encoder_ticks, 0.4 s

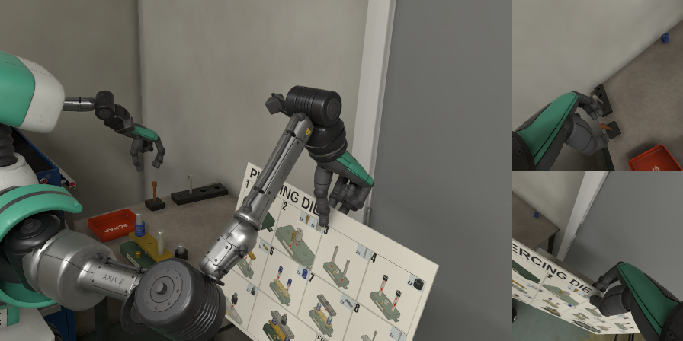R joints 112 76 -64 90 87 -106 12, 441 -442 403, -18 -1 -98, 98 2 -18, 0, tips 16 39 124, 25 50 126, 7 51 124, -10 43 56, -22 42 51. L joints 115 82 -112 107 71 -52 32, 528 385 160, 3 2 -100, -100 -1 -4, 35, tips 15 -22 124, 24 -72 125, 6 -72 126, -10 -40 66, -22 -39 60. Torso joints 258. Base. Camera -213 -1112 907, 55 73 -42, 81 -58 4
3319,2908,1325,3070,3041,846,2185,0,16,39,124,25,50,126,7,51,124,-10,43,56,-22,42,51,3361,2985,776,3267,2861,1453,2410,35,15,-22,124,24,-72,125,6,-72,126,-10,-40,66,-22,-39,60,258,0,0,2048

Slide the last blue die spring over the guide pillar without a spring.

3321,2906,1326,3068,3041,843,2185,0,23,75,104,17,29,115,5,37,116,-11,42,56,-21,41,51,3361,2987,776,3269,2860,1453,2410,35,16,-21,124,24,-72,125,6,-72,126,-10,-40,66,-21,-40,60,258,1,1,2048
